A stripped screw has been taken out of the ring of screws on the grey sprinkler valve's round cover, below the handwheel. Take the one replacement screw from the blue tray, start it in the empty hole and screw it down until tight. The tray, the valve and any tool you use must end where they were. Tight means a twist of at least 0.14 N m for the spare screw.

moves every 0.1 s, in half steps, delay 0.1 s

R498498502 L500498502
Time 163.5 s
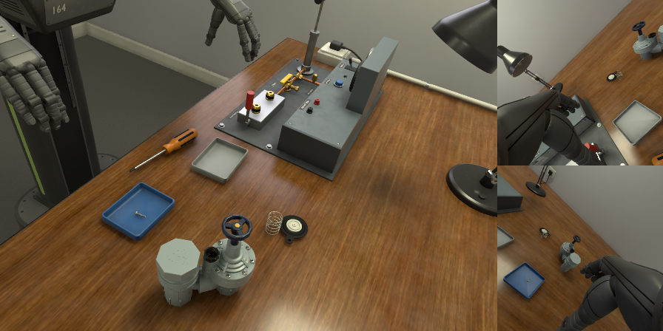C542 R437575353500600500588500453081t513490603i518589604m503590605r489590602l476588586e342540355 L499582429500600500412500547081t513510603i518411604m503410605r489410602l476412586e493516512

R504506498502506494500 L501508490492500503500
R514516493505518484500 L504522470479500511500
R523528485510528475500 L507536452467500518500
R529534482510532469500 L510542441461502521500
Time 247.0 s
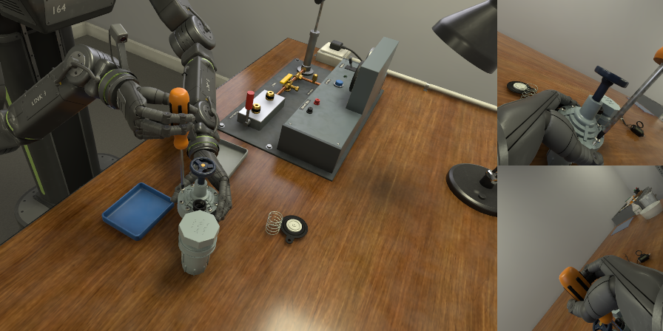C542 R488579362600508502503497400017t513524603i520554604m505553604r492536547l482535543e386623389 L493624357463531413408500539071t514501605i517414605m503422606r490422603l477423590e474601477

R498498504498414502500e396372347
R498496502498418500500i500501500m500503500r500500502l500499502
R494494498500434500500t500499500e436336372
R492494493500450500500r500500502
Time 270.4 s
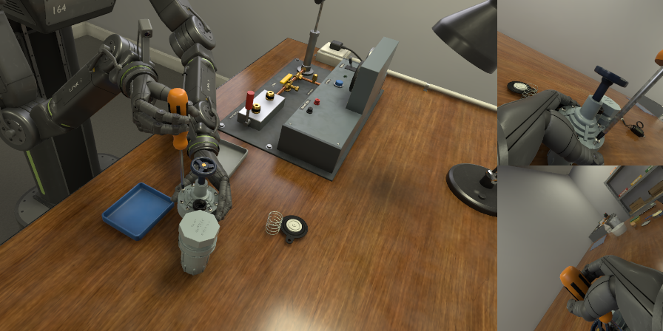C542 R488580361594508468468499405020t513523604i520556605m506556604r492535549l482533544e397626404 L493624357463531413408500539071t514501605i517413605m503422607r489423603l477423590e474601477

R496500500498422500500
R496498502498416502500r500499504e387436360
R498496502498416502500l500500501
R498496502496414502500l500500501e394374345 Lt497480501i499508502
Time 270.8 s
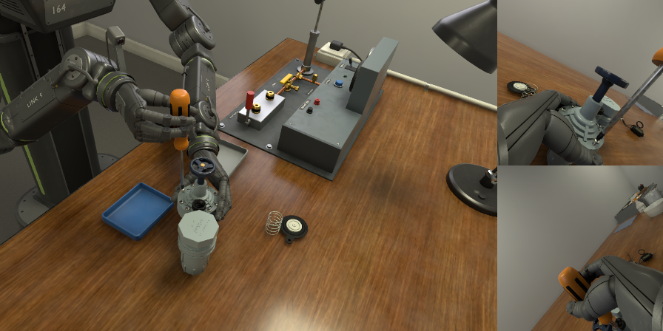C542 R488580362599508506506497400023t513521605i520557606m506557605r492534554l482533548e382621385 L493624357463531413408500539071t513501605i517413605m503422607r489423603l477423590e474601477

R498496502498416500500l500500501
R494496500498430500500l500500501e432334367
R492496495500448500500
R494496496500462500500
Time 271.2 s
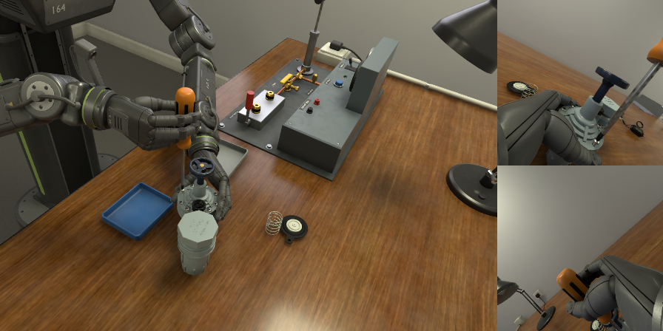C542 R488580364586509549550495414023t512521605i520557606m506557605r492533555l482533549e368600362 L493624357463531413408500540071t512501604i518413605m503422607r489423603l477423590e474601477

R496498498500466502500
R500498500498468502500
R498498496498470500500
R495498490498472500500
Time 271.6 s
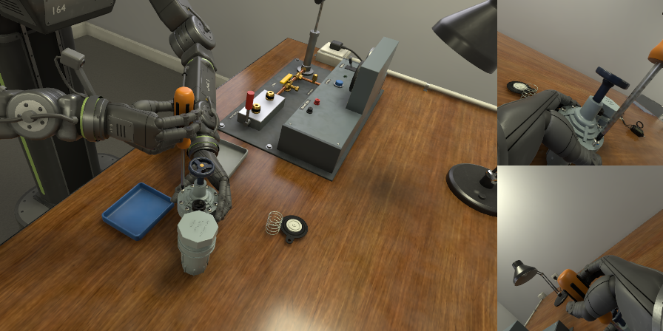C542 R488580365574509567567495426023t512521605i520557606m506557605r492533555l482533550e366580351 L493624357463531413408500539071t512501604i518413605m503422607r489423603l477423590e474601477

R493498490500472500500
R492500493498470502500
R494502500498466504500
R498502502496460504500
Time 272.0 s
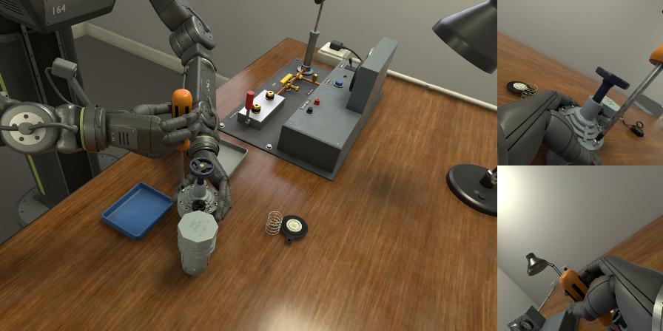C542 R487579363563509578578494438023t512521605i520557606m506557605r492533555l482533550e369562346 L493624357463531413408500540071t511501604i518413605m503422607r489423603l477423590e474601477

R500500502496446502500
R502500502496432502500
R502502502496422504500 Lt500480501
R500502502496428504500
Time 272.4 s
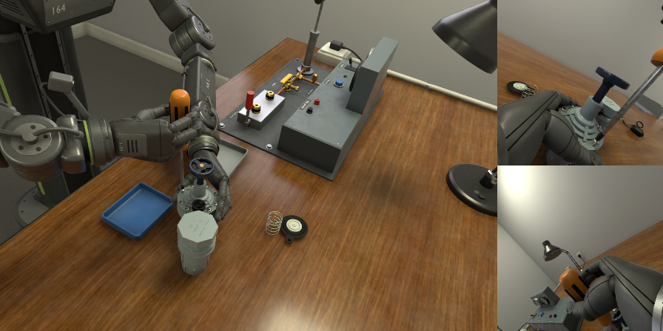C542 R486579364540510591592494461023t512521605i520557606m506557605r492533555l482533550e378557345 L493624357463531413408500539071t511501604i518413605m503422607r489423603l477423590e474601477

R498500504498450504500
hold
R498496504500490500500
Rt500506500i500494500m500496500
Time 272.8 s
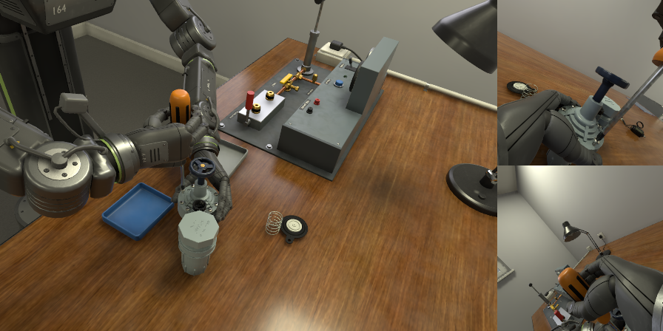C542 R485580364509512599600496492023t512521605i520557606m506557605r492533555l482533550e391556347 L493624357463531413408500539071t512501604i518413605m503422607r489423603l477423590e474601477

Ri500493500m500495500
R500500504t500506500
Rt500501499i500499499m500495500
Rm500494500
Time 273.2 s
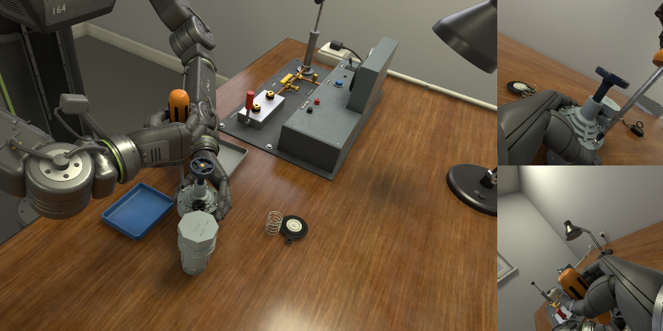C542 R485580364507512599600495493018t512523605i521554606m506553605r492533555l482533550e392556347 L493624357463531413408500539071t512501604i518413605m503422607r489423603l477423590e474601478

Rt501512497i499492498m499497499
Rt502521494i498488497m499495497r500500498l500500498
Rt503528489i497485495m499491494
Rt502527490r500500498
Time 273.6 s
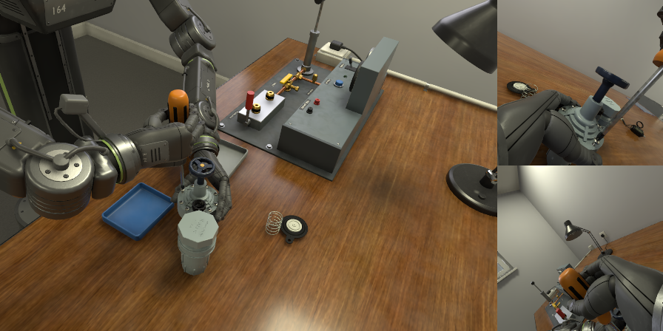C542 R485580364507512599600495493014t513524605i520552606m505550605r492533555l482533549e392556347 L493624357463531413408500540071t512501604i518413605m503422607r489423603l477423590e474601478

R500502502t502525490i498486495r500500498l501500498
R500504502500508500500r500500498
R500504504500524500500r500500498l501501498
R498502504500542500500
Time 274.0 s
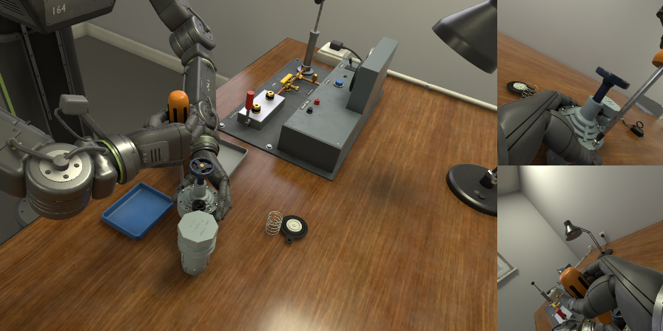C542 R485580364508512599600495492011t513526604i520550605m505549604r492533552l483533547e392556347 L493624357463531413408501540071t512501604i518413605m503422607r489423603l477423590e474601477

R498502502502554498500r500500498l500500498
R498500502502560498500
R498500502502560498500
R498500502502560498500t500524491m499493497r500501498l500501498
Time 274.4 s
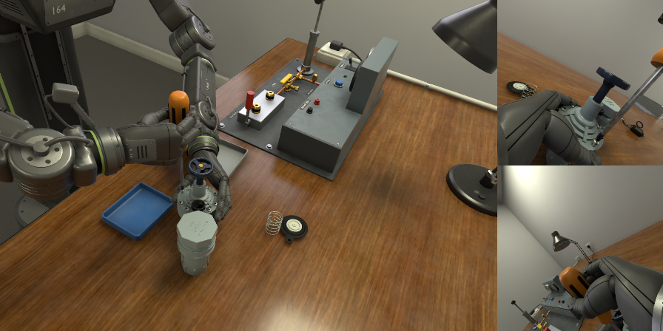C542 R486580364533511594594495468011t514526604i521551605m506549604r492533550l482534545e380557345 L493624357463531413408501540071t511501604i518413605m503421607r489423603l477423590e474601477

R498500504502560498500
R500500504500556500500
R500500506500544502500
R501500512500528502500t500525490r499501499
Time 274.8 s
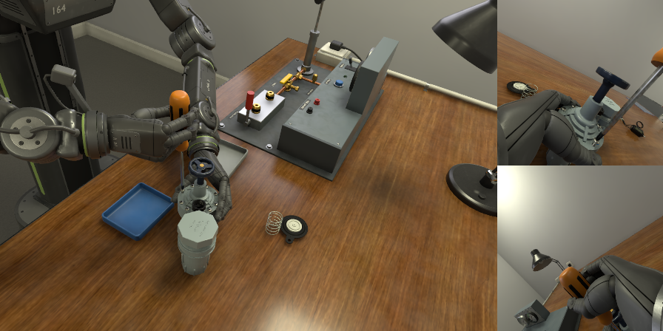C542 R487580363562509578578494438011t514526605i521551605m505549604r492534548l482535543e370563346 L493624357463531413408500540071t512501604i518413605m503422607r489423603l477423590e474601477

R507498520498518500500e490630537 Lt501480501i498508502
R499500508500518500500e492656558
R492502495500520500500e494652566
R485502485500526500500e495632570
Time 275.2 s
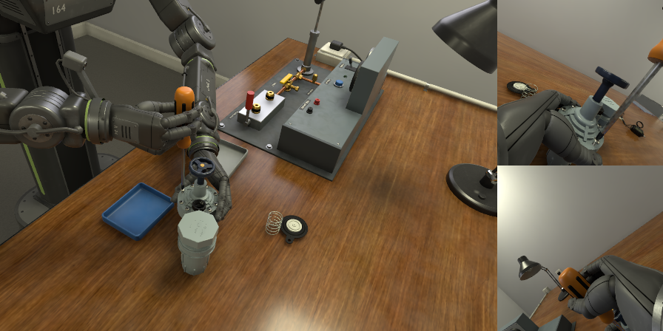C542 R489580366572510569570495428011t512526604i521551605m505548604r491535547l482535543e367581351 L493624357463531413408500540071t513501605i518413605m503422607r489423603l477423590e474601477

R491502489500536498500
R496502494500548498500
R500502496502558498500
R500502496502562498500
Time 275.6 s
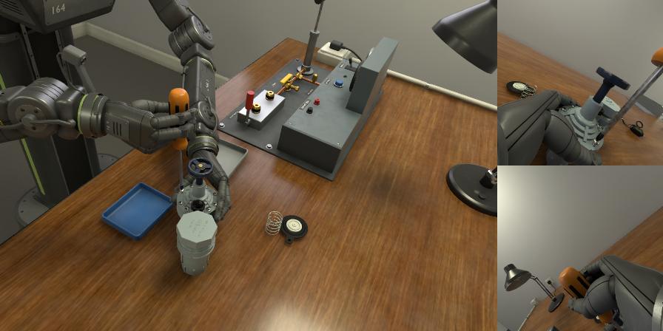C542 R487580364582510556557496418011t513526604i521551605m505548604r491535547l482535543e368603364 L492624357463531413408501540071t512501604i518413605m503422607r489423603l477423590e474601477

R500500496502564496500
R500500498502564496500
R502500500502564498500e585560636
R502500502502564498500e577538611
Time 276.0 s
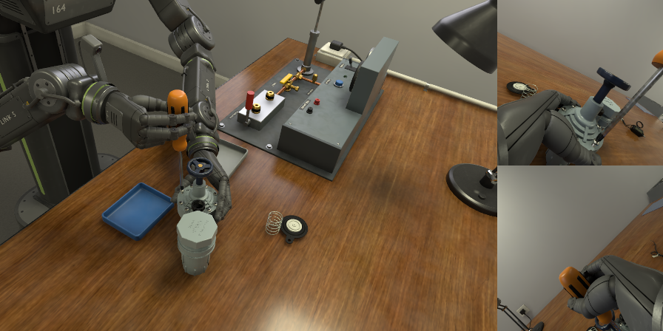C542 R487580362596509526527497404011t513526604i521551605m505548604r491535547l482535543e379622386 L493624357463531413408501540071t511501604i518413605m503421607r489423603l477423590e474601477

R502498504502562498500e567520584
R504498504502562498500t498524490r500501500e562510562
R504498506500562498500e559500544
R504498506500558498500e556494526
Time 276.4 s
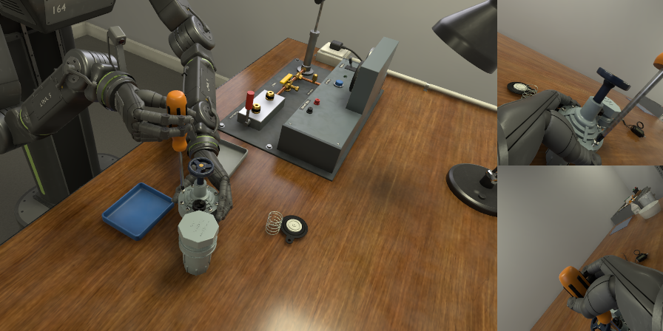C542 R487581361599509492493499400011t514527604i521551605m505548604r491535547l482535543e390627402 L493624357463531412408501539071t511501604i518413605m503421606r489422603l477423590e474601477

R504496506498542498500 Lt503480501
R504496504498524498500
hold
R502498504
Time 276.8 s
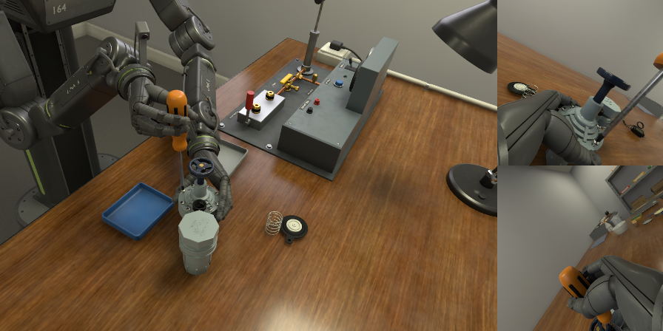C542 R487581361594509467467499406011t514527604i521551605m505548604r491536547l482535543e397626406 L493624357463531412408501539071t512501604i518413605m503421606r489422603l477423590e474601477

hold
hold
R504494504
R504492504t497518494i497489497m500495498
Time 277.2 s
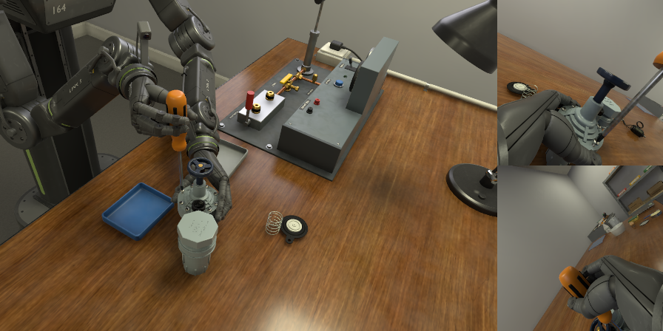C542 R487581361594509466466500406011t514527604i521551605m505548604r491536547l482535543e398626406 L493624357463531412408501539071t512501604i518413605m503421606r489422603l477423590e474601477

Rt499506498i499496499m500498499
Rt500499500i500501500m500501500
Rt501499500m500501500
Rt500499500i500502500m500502500
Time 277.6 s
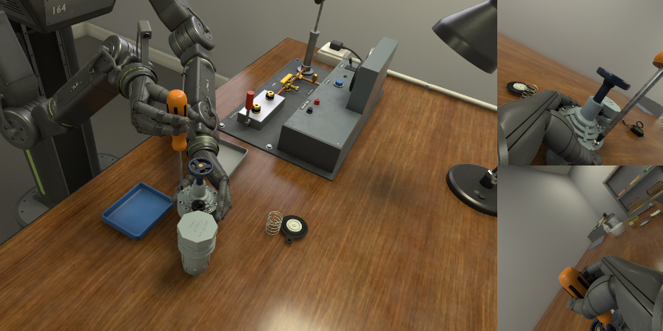C542 R487580361593509466465500406013t514525604i521552606m505549605r491536547l482535543e398626406 L493624357463531412408501540071t512501604i518413605m503421606r489423603l477423590e474601477

Rt500498500i500502500m500503500
Rt500496500i500504500m500504500
hold
Rt499499500m500504500r500500501l500500502
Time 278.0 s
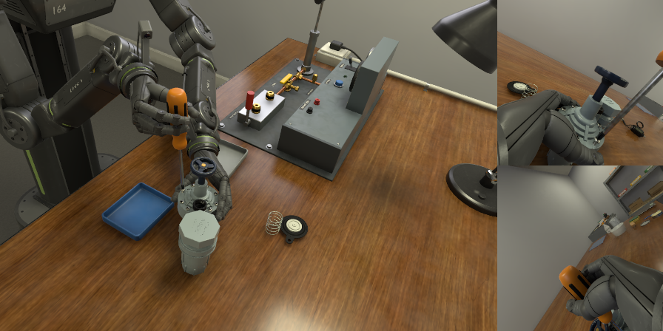C542 R488580361594508466466499406018t514523604i521555605m505552604r491536547l482535543e398626406 L493624357463531413408500539071t514501605i517413605m503422606r489423603l477423590e474601477

R500496502t499500500i499501500r500498505l500499503
R500496502500496500500m500503501e493496482 Lt498480501
R500498500498474500500r500499503l500499504e464494444
R500498498498450500500r500500502
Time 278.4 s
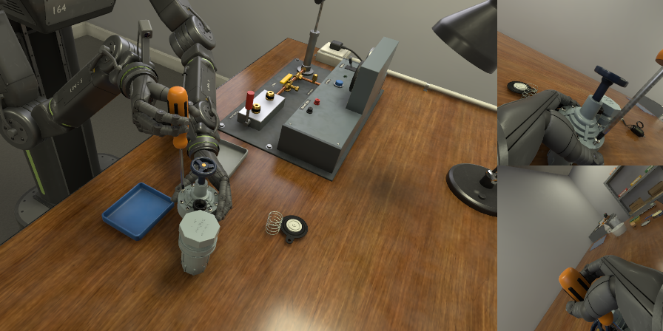C542 R488580361594508466466499406023t513521604i520557605m505556605r492534551l482534545e398626405 L493624357463531413408500539071t514501605i517413605m503422606r489423603l477423590e474601477

R498500498496430500500r500500502l500499503e401474381
R496498500496420502500l501499502
R496498502496416502500r500500502l500500501
R496498502498414502500r500500502l501500501 Lt498480501
